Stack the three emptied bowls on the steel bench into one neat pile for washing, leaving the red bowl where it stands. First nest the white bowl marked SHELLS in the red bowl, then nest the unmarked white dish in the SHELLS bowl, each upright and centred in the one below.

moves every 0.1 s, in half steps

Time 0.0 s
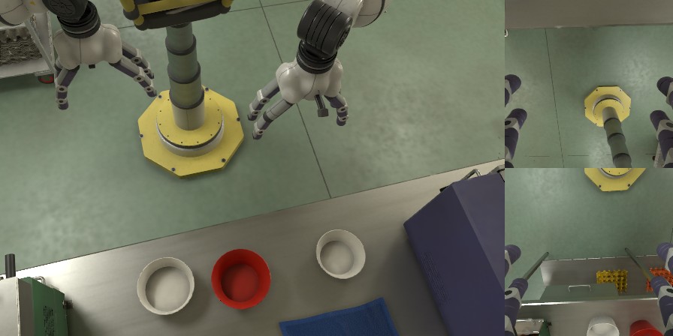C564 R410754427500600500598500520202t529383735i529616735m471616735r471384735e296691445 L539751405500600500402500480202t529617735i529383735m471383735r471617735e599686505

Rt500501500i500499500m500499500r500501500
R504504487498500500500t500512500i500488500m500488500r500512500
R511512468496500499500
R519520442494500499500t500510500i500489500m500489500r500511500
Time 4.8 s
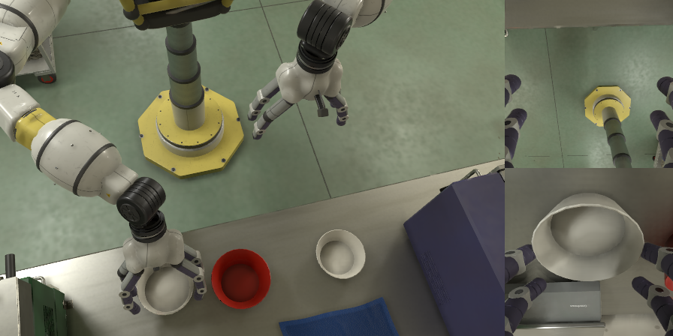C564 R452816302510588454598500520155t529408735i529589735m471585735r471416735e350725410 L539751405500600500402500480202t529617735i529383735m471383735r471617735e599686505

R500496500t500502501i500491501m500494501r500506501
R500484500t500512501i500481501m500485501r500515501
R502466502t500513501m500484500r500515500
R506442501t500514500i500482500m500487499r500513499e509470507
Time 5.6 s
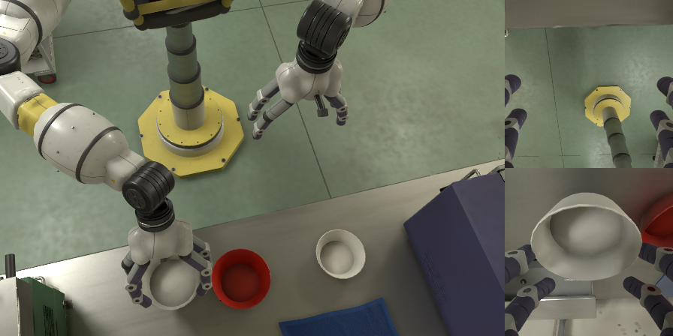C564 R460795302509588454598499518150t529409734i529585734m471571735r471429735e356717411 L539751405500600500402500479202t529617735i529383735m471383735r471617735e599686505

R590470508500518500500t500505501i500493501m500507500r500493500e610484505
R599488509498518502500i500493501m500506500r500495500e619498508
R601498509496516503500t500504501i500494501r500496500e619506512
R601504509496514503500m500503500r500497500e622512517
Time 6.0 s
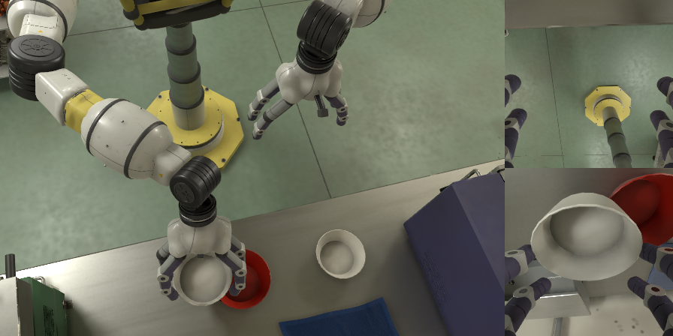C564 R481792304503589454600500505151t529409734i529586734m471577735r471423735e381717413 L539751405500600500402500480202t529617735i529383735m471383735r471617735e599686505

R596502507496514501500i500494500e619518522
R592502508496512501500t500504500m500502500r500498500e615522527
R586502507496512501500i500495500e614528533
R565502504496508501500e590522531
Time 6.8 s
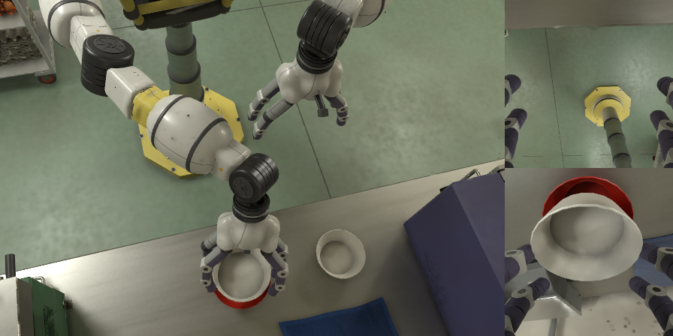C564 R504793306497588454600500493152t529409734i529586734m471580735r471421735e418725423 L539751405500600500402500480202t529617735i529383735m471383735r471617735e599686505

R500500500
R500502500t500504500
R500514498i500494501
R499530496m500499500
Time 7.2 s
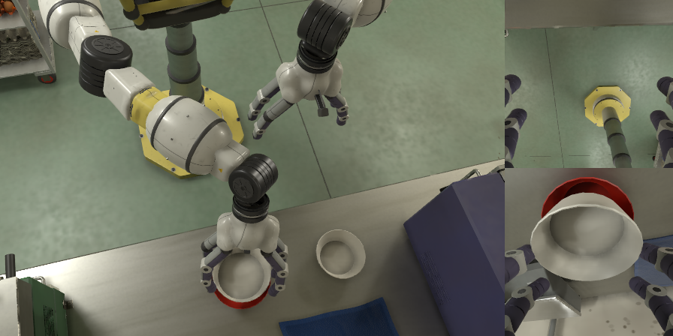C564 R504795306497588453600500494152t529409734i529586734m471580735r471421735e417725422 L539751405500600500402500480202t529617735i529383735m471383735r471617735e599686505

R499544496
R500548498
R500538500
R502526500
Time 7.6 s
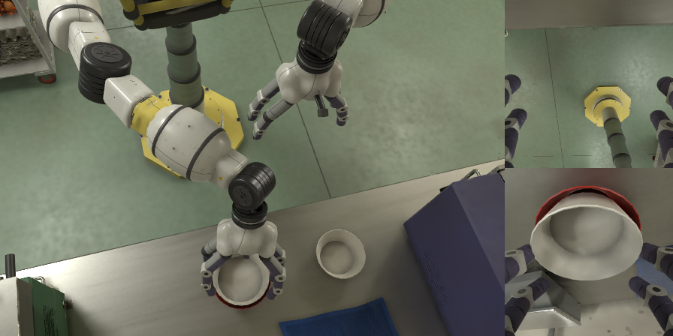C564 R504804306497588453600500494152t529409734i529586734m471579735r471421735e416730421 L539751405500600500402500480202t529617735i529383735m471383735r471617735e599687505

R502516500
R500514502
R500508500
hold
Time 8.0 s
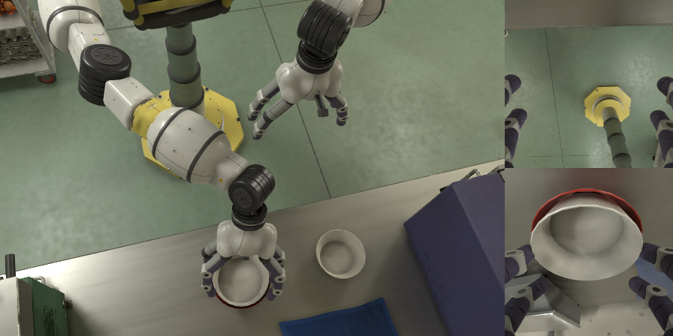C564 R504806306497588453600500494152t529409734i529586734m471579735r471421735e415731420 L539751405500600500402500480202t529617735i529383735m471383735r471617735e599686505

hold
hold
hold
hold
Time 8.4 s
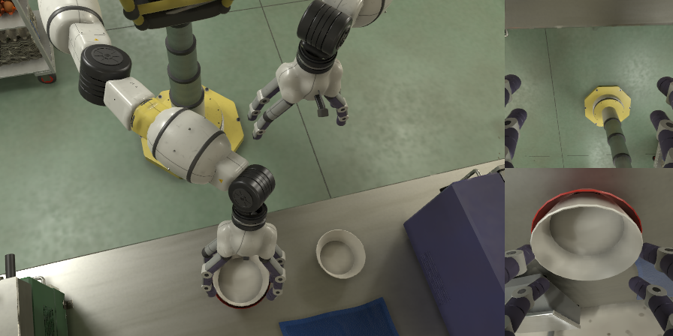C564 R504806306497588453600500494152t529409734i529586734m471579735r471421735e415731420 L539751405500600500402500480202t529617735i529383735m471383735r471617735e599686505

hold
R498500502
hold
hold
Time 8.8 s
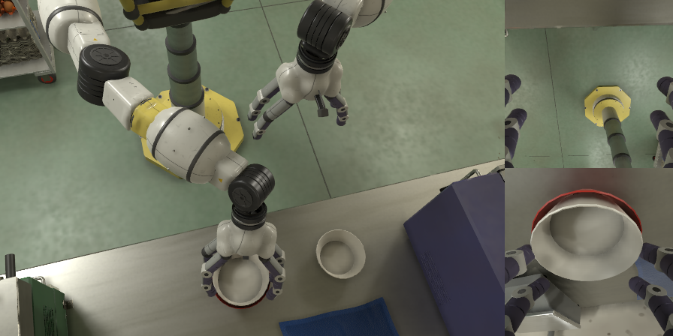C564 R504806306497588453600500494152t529409734i529586734m471579735r471421735e415731420 L539751405500600500402500480202t529617735i529383735m471383735r471617735e599687505

hold
Rt500503501i500496501 L509512482496500499500t500494500i500506500m500506500r500494500
R500496500t500501500i500499500 L519524465491500497500t500488500i500512500m500512500r500488500
R501478504t500499500i500501500m500501500r500499500 L530538445488500498500t500489500i500512500m500512500r500488500
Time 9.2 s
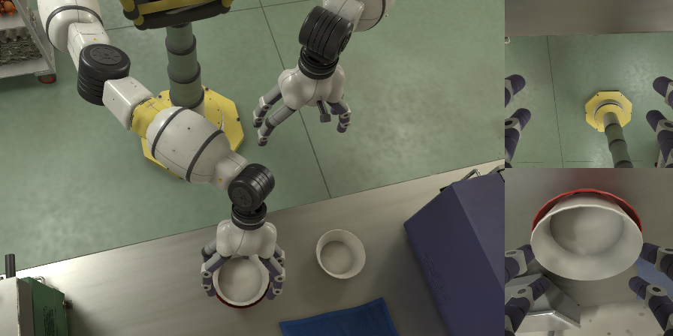C564 R504806306497588453600500494153t529408734i529587734m471579735r471421735e415731420 L542754400501600496402500480190t529608735i529393735m471393735r471608735e599688504

R498454510t500497500i500503500m500504500r500496500e491464505 L536546430484500499500t500491500i500511500m500511500r500489500
R486426514t500495500i500505500m500506500r500494500 L541552423479500497500t500494500i500504500m500504500r500496500
R470408515t500489500i500513500m500516500r500484500 L540552421477500495500t500495500i500504500m500504500r500496500e516524496
R447410508t500495500i500508500m500514500 L540554421477500495500t500504501i500504501m500504501r500496501e516524496
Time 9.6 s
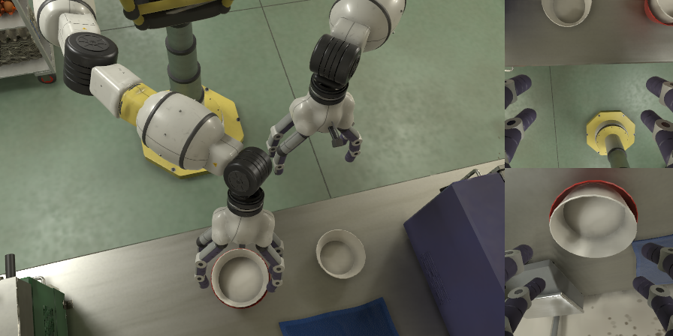C564 R500789309497588452600500494170t529400734i529596735m471590735r471410735e409720420 L551766382503599484402500480174t529600735i529400735m471400735r471600735e601694501

R428420503t500499500i500504500 L540552421477500495500t500493502i500521502m500521502r500479502e515526494
R417428499t500504500r500496499 L542554419477500495500t500497499i500502499m500502499r500498499e515530494
R417432497 L540552421475500496500r500503499
R414430495 L542554421475500496500i500490498m500490498
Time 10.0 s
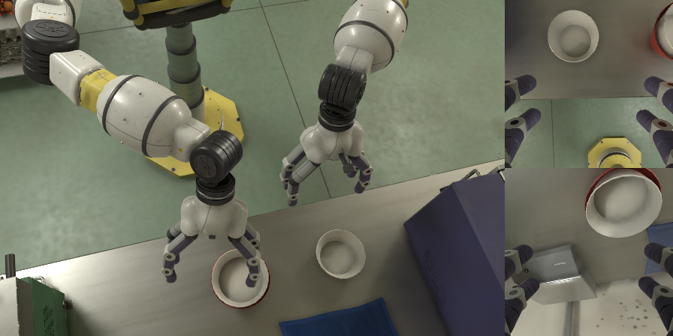C564 R482773309497588452600500494169t529403734i529597735m471596735r471404734e391708418 L560777364506595470402500480166t529597734i529405735m471405735r471595735e603701498

R416432495e428462503 L542550421475500496500
R412432495e432462505 L542554421477500495500
R412432495e434466506 L540554421475500494500
R412432495e437468510 L541558423473500494500
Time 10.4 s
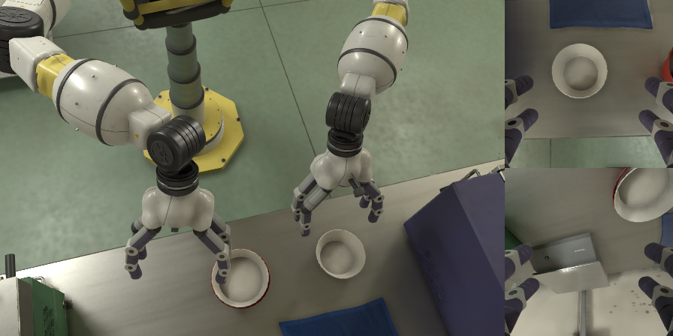C564 R464758308498588452600499494169t529403734i529597735m471596735r471403734e374700419 L569789346509589456402500480169t529597734i529403734m471403734r471597735e603709494

R414434495e441472511 L537558427475500496500
R414430495e443474513 L538562431479500495500
R414432495e447476512 L531562439483500497500
R412432495e450476514 L523554452485500496500
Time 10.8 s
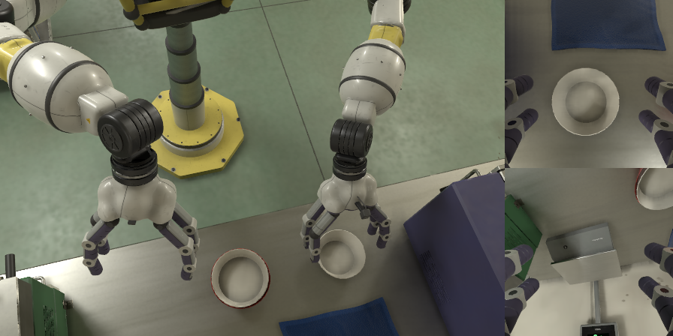C564 R445743307498588453600500494169t529403734i529597735m471596735r471403734e360694421 L577802332511584446402500479169t529598734i529403734m471403734r471598735e603719489

R415432497e452476516 L515538467488500498500
R417432499e456478515 L508518487
R425438498e462480516
R441452497
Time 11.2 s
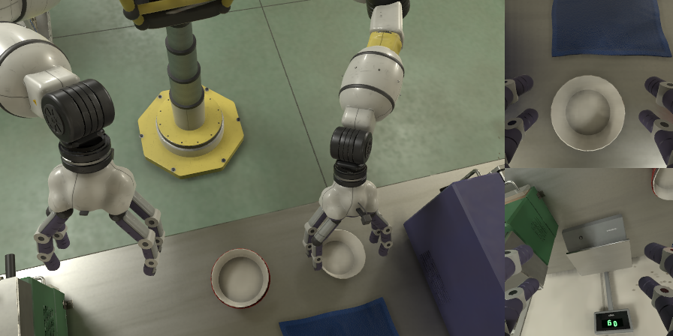C564 R428729307498588453600499495169t529403734i529597735m471596735r471403734e349689425 L579805329512581443402500480169t529598734i529403734m471403734r471598735e603723488

R459470496
R481484497
R494496499
hold
